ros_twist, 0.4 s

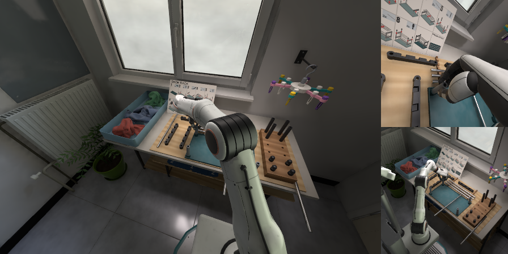R 684 338 109, 2 -2 -100, 85 -53 2, 13, tips 21 48 177, 34 82 178, 8 82 178, -14 61 80, -31 59 72. Base. Camera 21 183 731, 70 21 -68, 29 -96 0

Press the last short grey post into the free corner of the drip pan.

twist: {linear: {x: -0.003, y: 0.001, z: 0.001}, angular: {x: 0.00, y: 0.00, z: 0.00}}
gripper: {position: 0.028}
thumb: {thumb_x: 0.001, thumb_y: -0.025, thumb_z: -0.001}
index: {index_x: 0.000, index_y: 0.026, index_z: -0.002}
middle: {middle_x: 0.000, middle_y: 0.025, middle_z: 0.000}
ring: {ring_x: 0.000, ring_y: -0.008, ring_z: 0.011}
little: {little_x: 0.001, little_y: -0.004, little_z: 0.009}
cmd_vel: {linear: {x: 0.000, y: 0.000}, angular: {z: 0.000}}
